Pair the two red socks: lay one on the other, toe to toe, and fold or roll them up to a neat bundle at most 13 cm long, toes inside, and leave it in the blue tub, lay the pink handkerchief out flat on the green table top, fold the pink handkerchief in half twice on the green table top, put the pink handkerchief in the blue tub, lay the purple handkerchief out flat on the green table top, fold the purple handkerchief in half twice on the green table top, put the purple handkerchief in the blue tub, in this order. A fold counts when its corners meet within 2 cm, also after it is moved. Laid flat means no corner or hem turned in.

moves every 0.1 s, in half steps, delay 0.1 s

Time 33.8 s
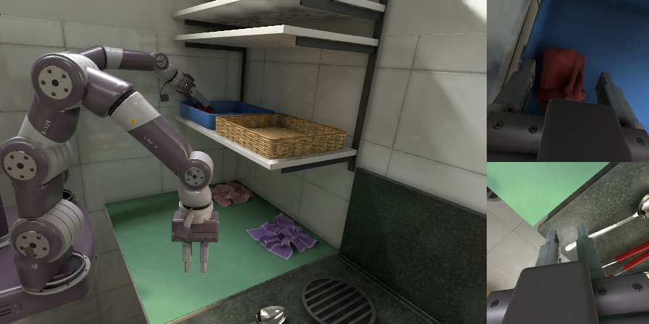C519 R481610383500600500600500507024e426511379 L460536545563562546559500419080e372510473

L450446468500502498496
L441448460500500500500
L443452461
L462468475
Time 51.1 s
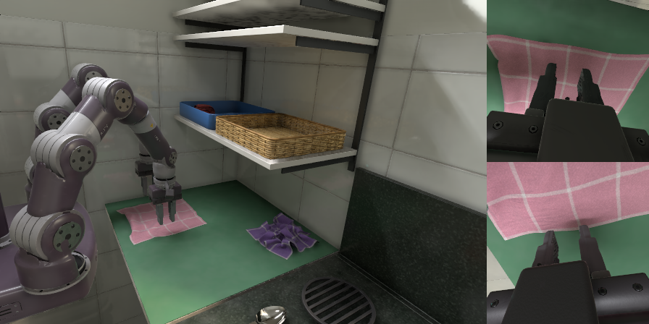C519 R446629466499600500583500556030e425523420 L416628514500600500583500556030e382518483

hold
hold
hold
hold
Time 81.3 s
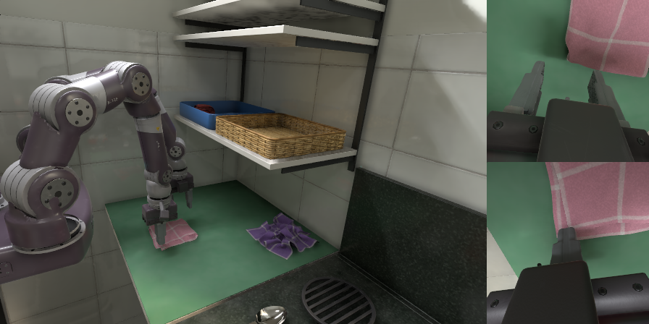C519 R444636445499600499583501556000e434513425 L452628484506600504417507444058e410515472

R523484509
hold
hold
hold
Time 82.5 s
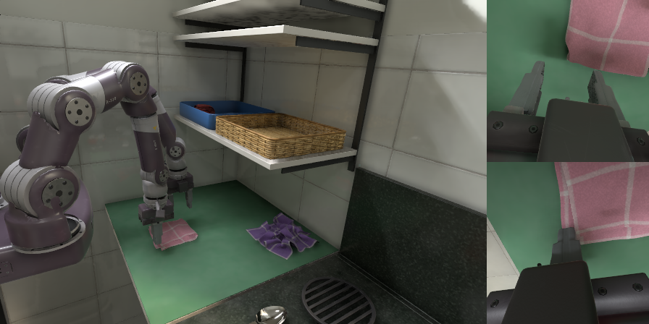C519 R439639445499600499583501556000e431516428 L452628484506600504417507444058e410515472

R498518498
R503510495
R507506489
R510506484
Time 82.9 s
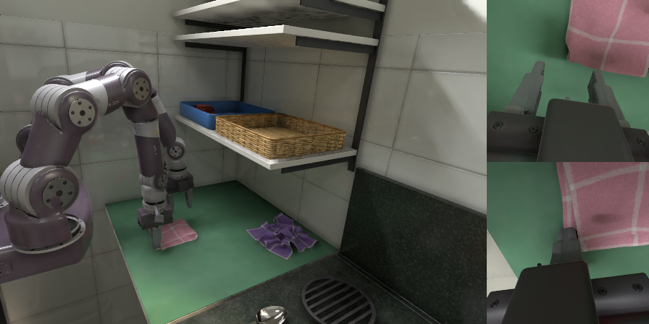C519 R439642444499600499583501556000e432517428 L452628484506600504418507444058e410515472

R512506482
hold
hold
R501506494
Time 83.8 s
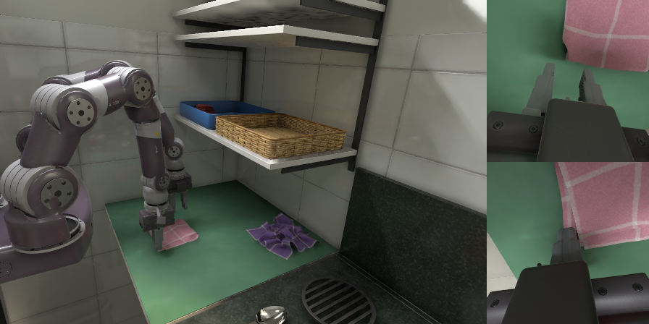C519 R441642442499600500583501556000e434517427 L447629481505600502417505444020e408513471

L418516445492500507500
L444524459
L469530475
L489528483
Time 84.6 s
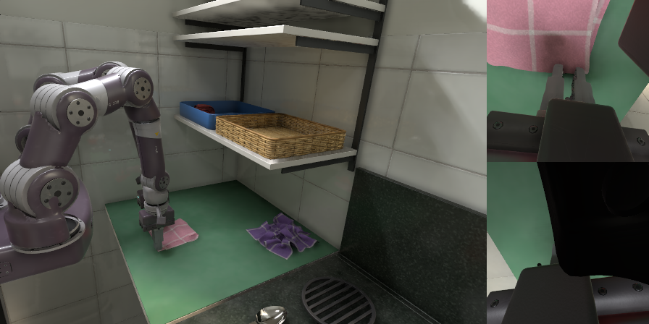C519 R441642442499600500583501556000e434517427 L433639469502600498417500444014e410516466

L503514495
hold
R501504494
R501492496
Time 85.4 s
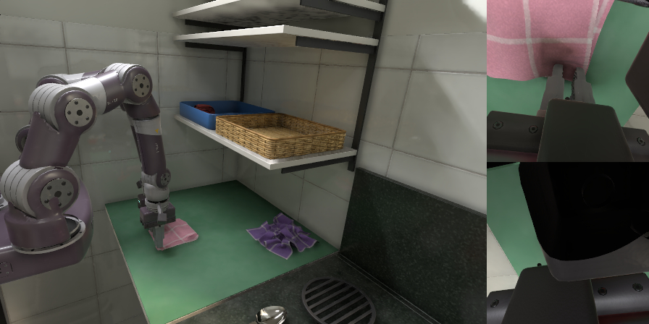C519 R444638443499600499583501556000e434514425 L433641468502600498417500444015e411518466

R543480508
R528486504
hold
hold
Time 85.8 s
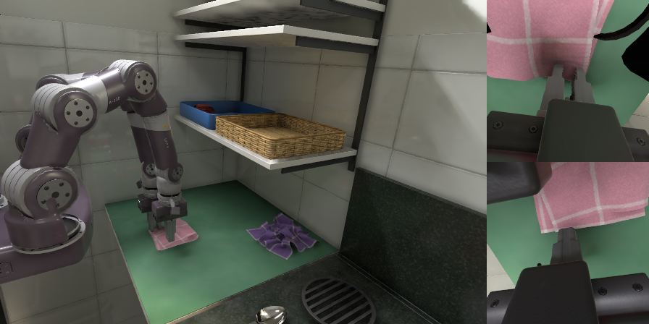C519 R451634445499600499583501556000e437512423 L434641468501600498417500444015e411518466

R498500500
hold
R500502500502500500500
R496510509511500507500
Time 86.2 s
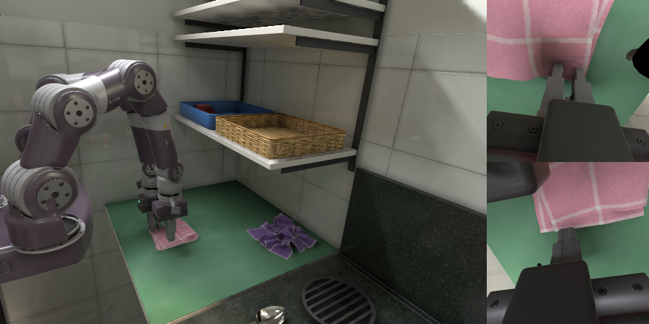C519 R451635445499600499583501556000e437513423 L434641468502600498417500444015e411518466

R496518518518500512500
R498522516514500509500
R498520510509500504500
R497518503
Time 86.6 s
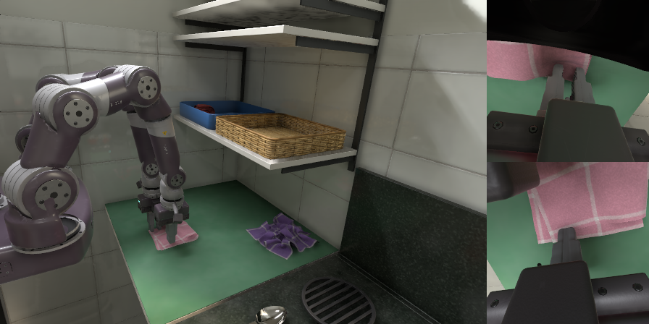C519 R450639447493599508583501556000e440517422 L434641468502600498417500444015e411518466

R498514500502500500500
R495508497
R491502494
R487500493
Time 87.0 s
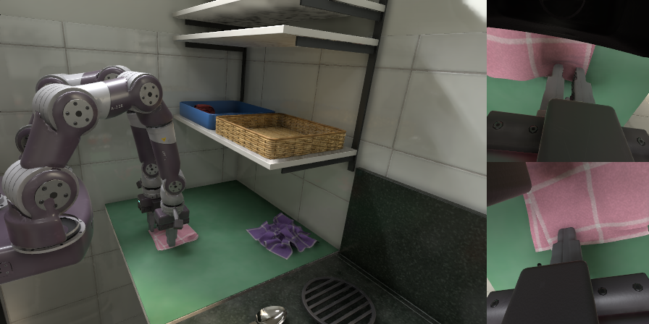C519 R450641448493599510583501556000e440519422 L434641468502600498417500444015e411518466

R487498493
R493486494
R500472498
R512464503
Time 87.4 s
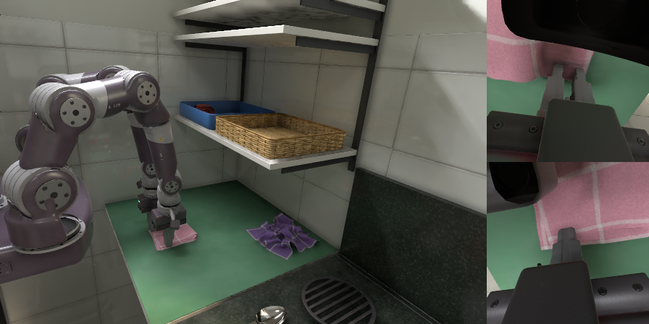C519 R448639446493599510583501556000e439516421 L434641468502600498417500444015e411518466

R520464504
R514476501
hold
hold
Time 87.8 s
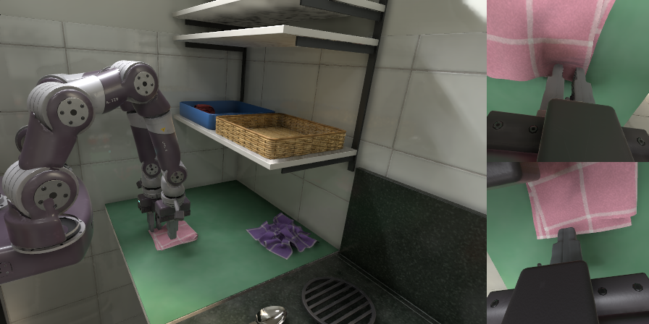C519 R451634447492599510583501556000e439513419 L434641468502600498417500444015e411518466

hold
hold
R500500500
R500500502
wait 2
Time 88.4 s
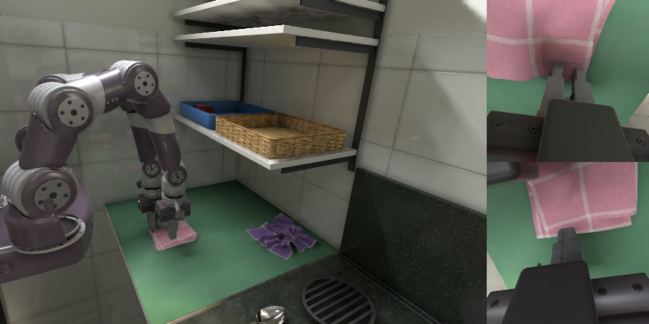C519 R451634447492599510583501556000e439513420 L434641468502600498417500444015e411518466

hold
L500488500
R502496502500500500521 L503472505500500500512
R510490510499500494500 L515458516505500497500
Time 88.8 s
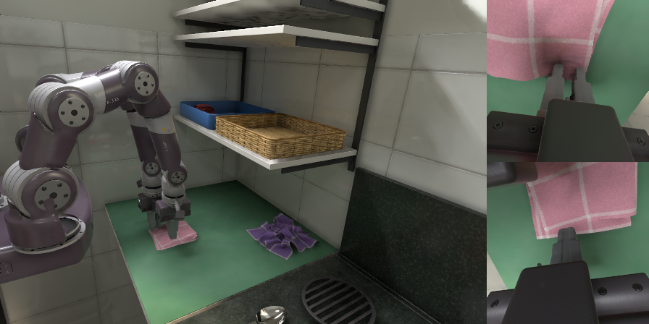C519 R452634448492599510583501556009e439513420 L434638469502600498417500444016e409516466

R520484519501500488533 L531452527508500493526
R536482531501500486500 L547458537508500493500
R549484538501502488516 L558468544507500495516
R562488543 L568482546
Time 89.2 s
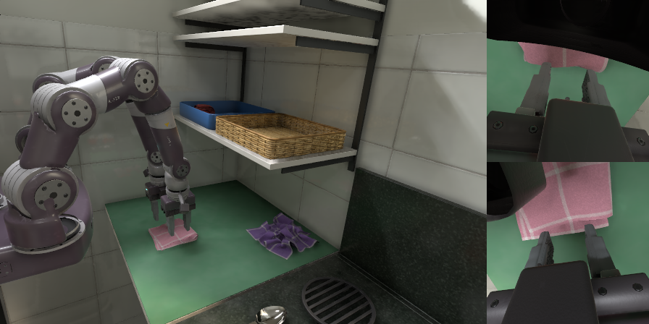C519 R459631454501599510583494556058e439512422 L443630476506600503417506444058e407512468

R565492541 L566490543
R541496526 L541496526
R513498507500500498500
hold
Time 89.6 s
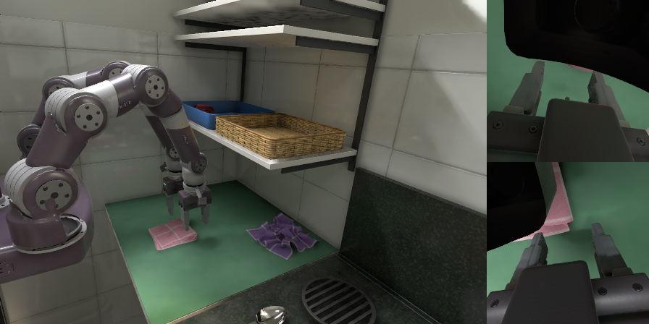C519 R468630460501600510583493556058e443515424 L453629482505600503417506444058e410514471

L497496497
hold
hold
R502500500 L500500500
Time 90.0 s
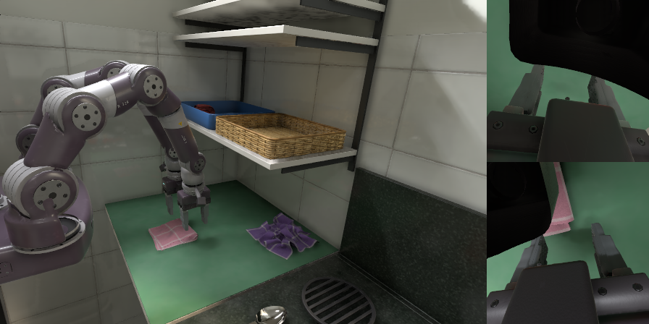C519 R468630460502599510583493556058e443515424 L452628482506600504417507444058e410514471

L500500500
hold
hold
hold
R500530502494500509493 L508530493489500504493
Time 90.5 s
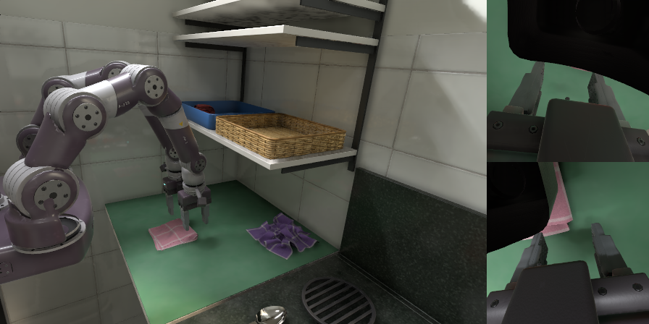C519 R468630460502599510583493556058e443515424 L453629482506600504417507444058e411514471

R499560504488498518482 L515558489477500509482
R503560505491498514500 L513560495480500508500
R503540503497500505500 L506542499
R493518496 L493520494
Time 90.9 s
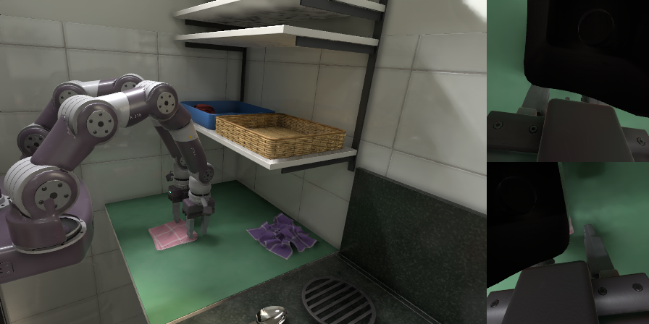C519 R469641461493600504583504556040e448525429 L456640481501600492417496444040e417525475

R486504491500500500486 L486504491500500500486
R484500488 L484498490
R486500491497500503487 L488498491497502503487
R485500493497500505500 L488500491497502505500
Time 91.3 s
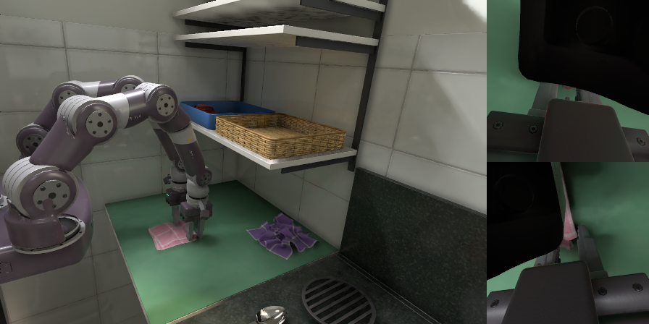C519 R466641459492600503583505556013e448525429 L453640479500600491417495444014e417525475

R487500493497500505493 L488500491497500505493
R490498492496500507493 L491498494497500505493
R493498494494500507500 L491498496496500507500
L492500498497500505500
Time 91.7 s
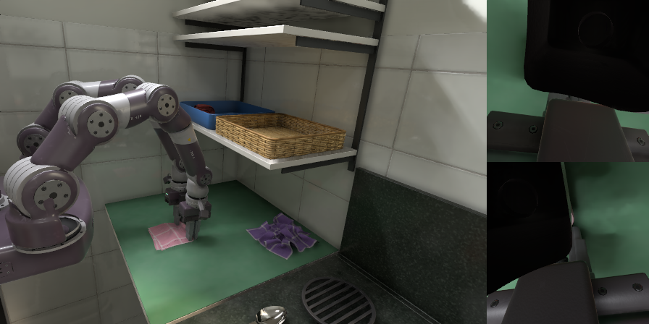C519 R464641458487599500582510556009e448526429 L452640478496599489417491445006e417525475

R498492500 L494498499
R498474500 L496480499
R498460500 L496464499
R498468498 L498468500
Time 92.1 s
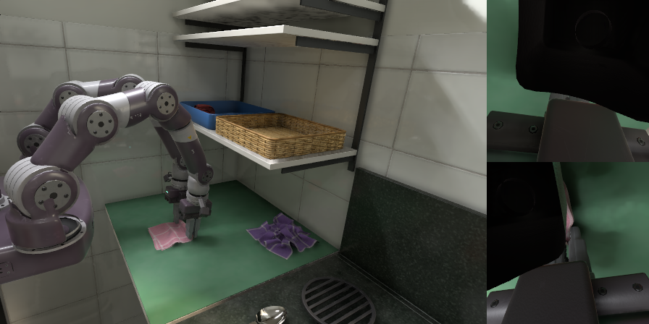C519 R464637458487599500582511556009e447523428 L451636478495599488417489445004e416522475

hold
hold
hold
R492468507506500491500 L493470505506500493500
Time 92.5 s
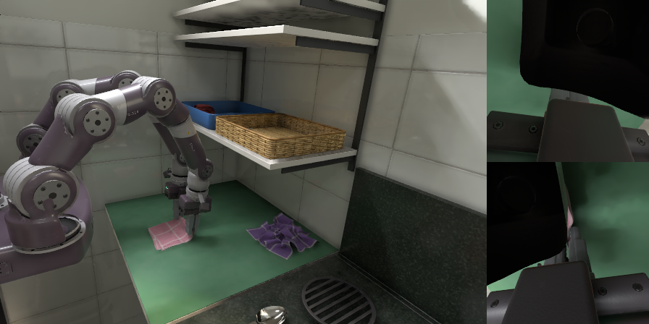C519 R464636458487599499582511556009e447522427 L451634478495599488417489445004e415521475

R483438513512500484500 L483438511510500484500
R477424513513500480500 L477424511513500480500
R479426514513500480500 L477426513513500480500
R482426516512500482500 L480428514514500483500
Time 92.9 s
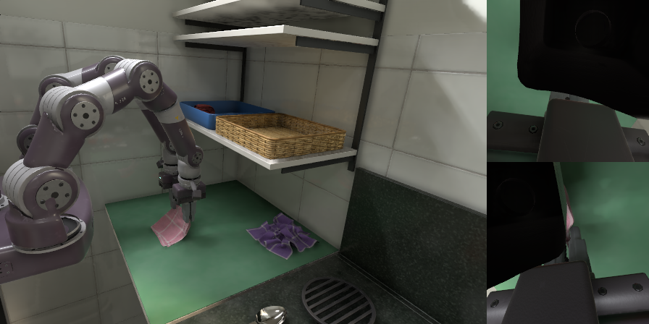C519 R461622461500600509583495556009e437509422 L447620481508600496417505445004e403507472

R482428516512500482500 L482428515514498483500
R482426515512500482500 L482426515512500482500
R483430513512500482500 L481430512512500484500
R488456508e475470482 L487456505508500490500e463478490
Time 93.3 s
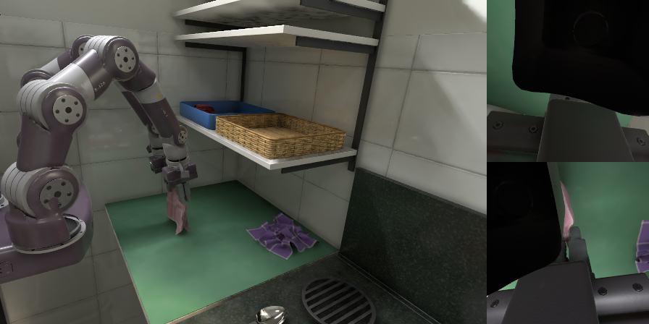C519 R457607464513598518581479555009e427499414 L444605484521598506419521445004e389496468

R495484503503500497500
L502500500
hold
hold
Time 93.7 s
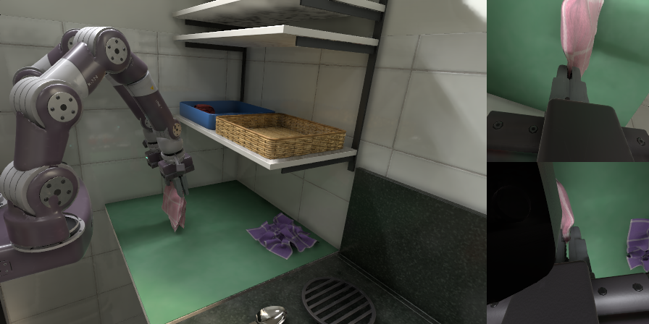C519 R457605465515597519581477555009e426497413 L443604485523597507419523446004e387495467

hold
R495496495 L495496497
R495496495 L495496497
hold
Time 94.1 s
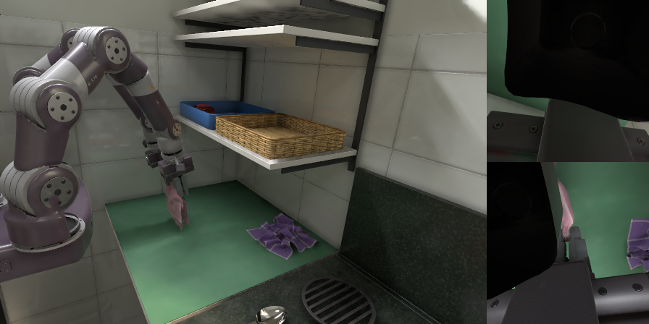C519 R457605464515597519581477555009e426497413 L443603484523597507419523446004e387495467

hold
hold
hold
hold
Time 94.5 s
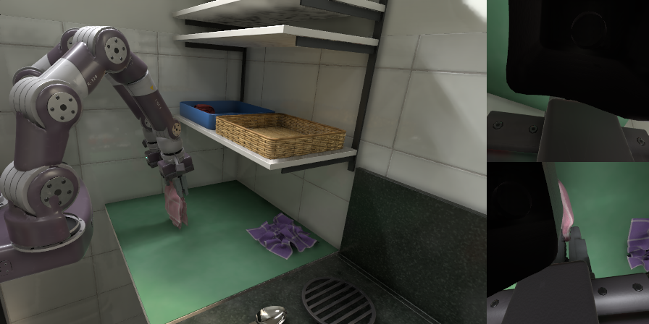C519 R457605464515597519581477555009e426497413 L443603484523597507419523446004e386495467

hold
hold
hold
hold
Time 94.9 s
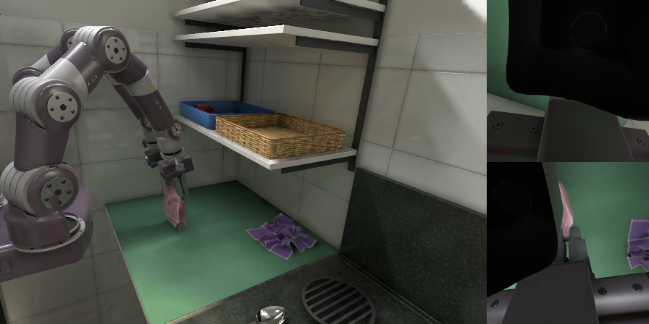C519 R457605464515597519581477555009e426497413 L443603484523597507419523446004e387495467

hold
hold
hold
hold
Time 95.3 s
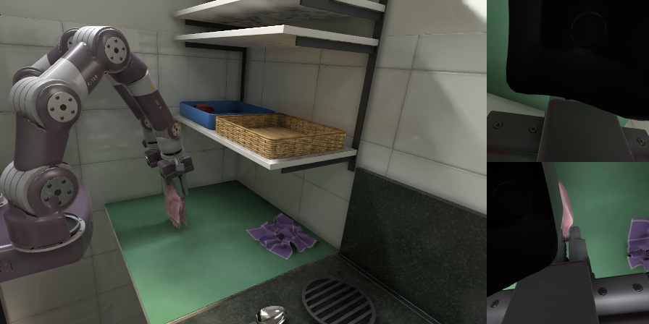C519 R456605464515597519581477555009e426497413 L443603484523597507419523446004e386495467

hold
hold
hold
hold
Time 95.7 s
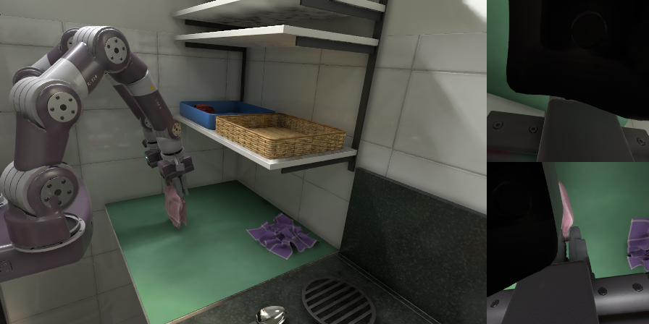C519 R457605464515597519581477555009e426497413 L443603484523597507419523446004e386495467

R469490485496516507500 L480488489496516507500
R437480470493532515500 L463480482492532517500
R422476464492540519500 L454476477491538521500
R421478466491540521500 L454478477491538521500
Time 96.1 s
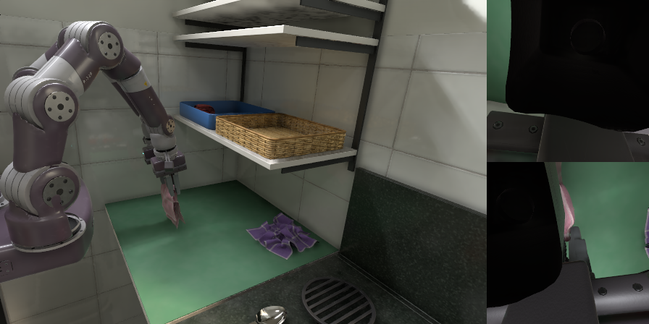C519 R446602459509599513591486540009e421494409 L437600481514599500409513460004e384493467

R425482469493538523500 L456480478492538519500
R428486472495538521500 L458486478494538519500
R430492472497536522500 L460492479496536520500
R430498472497534522500 L460498477498534520500
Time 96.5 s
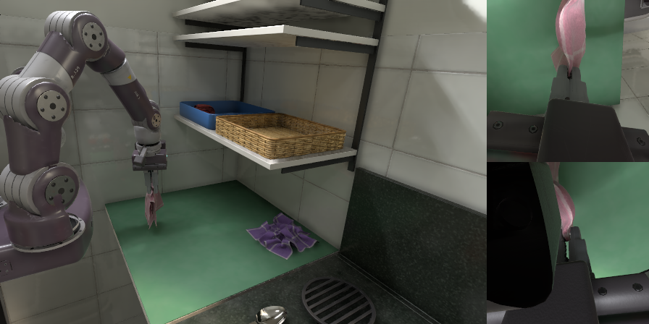C519 R432599453497600508599501514009e416491405 L428597477499600494401499486004e382492466

R432500475500534520500 L461500475500534520500
R433502477500532518500 L464502476500532520500
R451510481500526516500 L476510480498526516500
R473520484499520514500 L491520486498520510500
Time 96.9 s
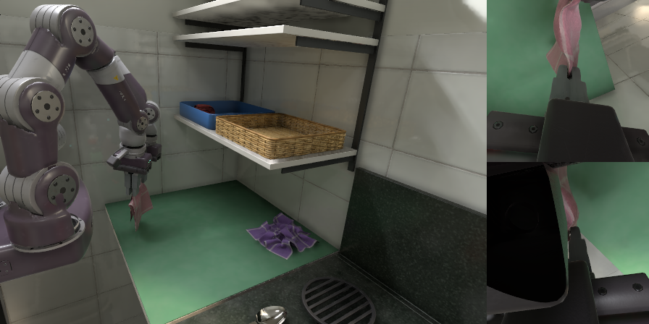C519 R419600448487599509599514491009e414490401 L421599472485599495402485509004e384492464

R498532489 L508532492499510506500
R518542494 L522542495
R530548494 L532548495
R536548494500502500500 L534548493
